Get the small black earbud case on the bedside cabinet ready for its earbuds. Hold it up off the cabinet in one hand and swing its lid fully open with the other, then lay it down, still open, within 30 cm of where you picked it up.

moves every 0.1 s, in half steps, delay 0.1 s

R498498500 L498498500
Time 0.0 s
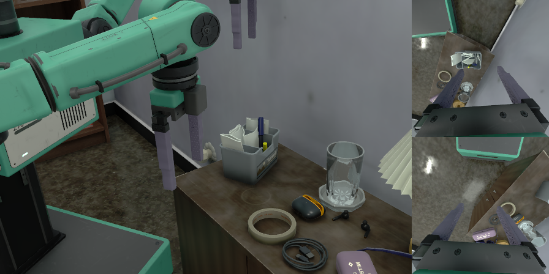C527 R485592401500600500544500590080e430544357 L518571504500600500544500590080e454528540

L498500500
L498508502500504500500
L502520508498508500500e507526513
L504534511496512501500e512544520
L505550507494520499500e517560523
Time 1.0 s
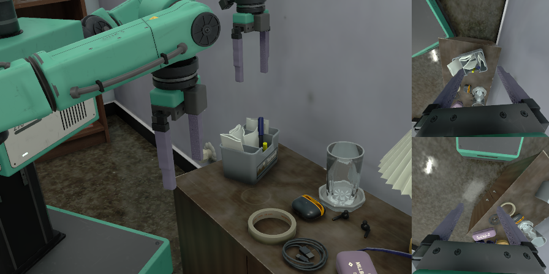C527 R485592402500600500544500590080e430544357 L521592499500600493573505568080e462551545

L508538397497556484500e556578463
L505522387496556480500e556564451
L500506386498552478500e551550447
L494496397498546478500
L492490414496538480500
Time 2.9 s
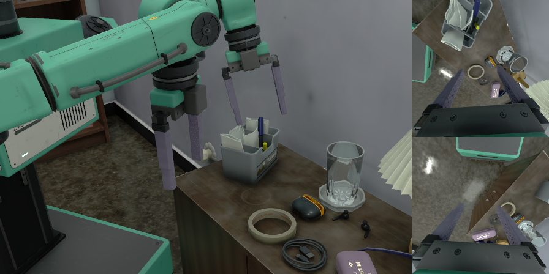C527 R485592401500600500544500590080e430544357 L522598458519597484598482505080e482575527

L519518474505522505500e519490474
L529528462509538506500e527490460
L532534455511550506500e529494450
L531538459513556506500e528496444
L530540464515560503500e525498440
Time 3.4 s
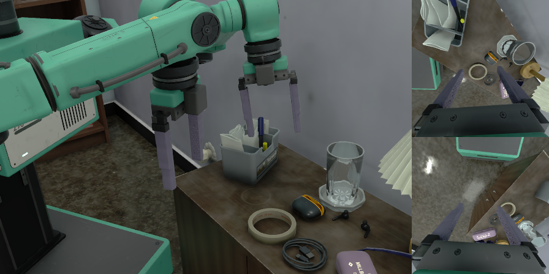C527 R485592401500600500544500590080e430544357 L528604450509599486596488477080e488573517

L530542466516562501500
L528548468516560499500
L527552470516558497500
L526554475513552495500
L522556479511544494500
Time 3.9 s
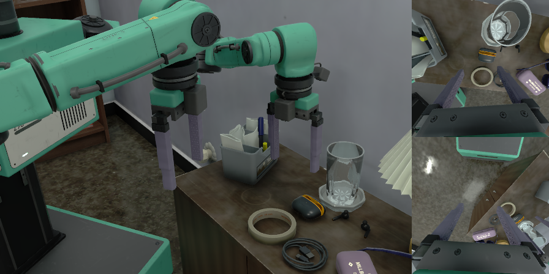C527 R485592401500600500544500590080e430544357 L536617441502600499569498427080e493574501

L516550487507528495500
L509540492503512495500
L502524498500504498500
L500510500
L500502500
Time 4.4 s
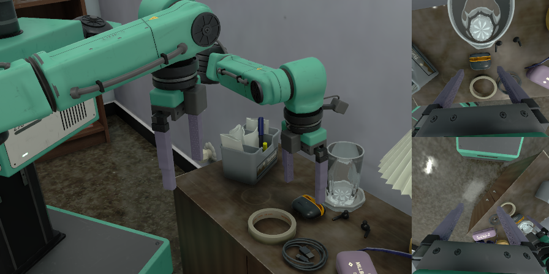C527 R485592401500600500544500590080e430544357 L540629437505600505550501414080e493577495

hold
hold
L500506502
L500516502
L502530502
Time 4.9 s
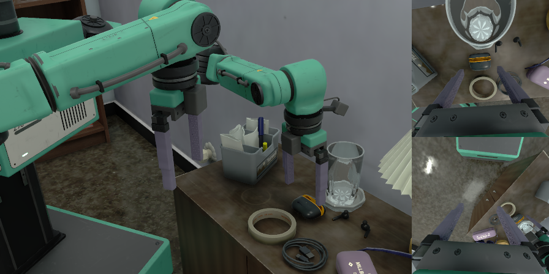C527 R485592401500600500544500590080e430544357 L540630437505600504550501414080e493578495

L502544502
L502544502
L500536500
L500522500
L500510502
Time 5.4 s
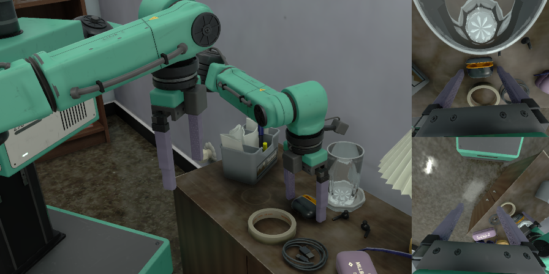C527 R485592401500600500544500590080e430544357 L541641438505600504550501414080e492581494

hold
L498500500
hold
hold
L498498500500500500460
L498498500500500500460
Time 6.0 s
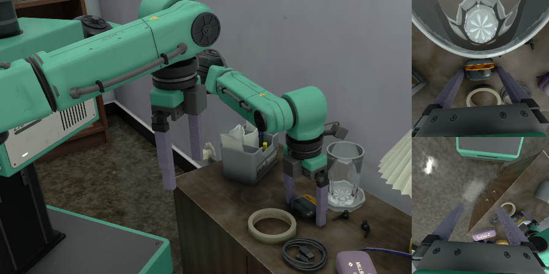C527 R485592401500600500544500590080e430544357 L541642438505600504550501414080e492582494

L498498500500500500460
L500498500500500498460
L500496500500500498490
L498490500500500500490
L498484500502496500490
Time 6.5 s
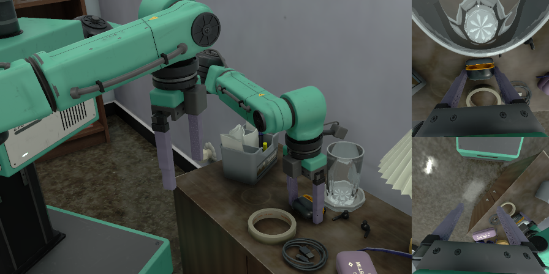C527 R485592401500600500544500590080e430544357 L541642438506600504550501414062e492582494

L496476501502484498500
L494468503503470495500
R499502504500498498500 L493466505505450495500
R502506510499496494500 L489468504507436493500e504492487
R506512521496490489500 L487472505509430492500e503492483
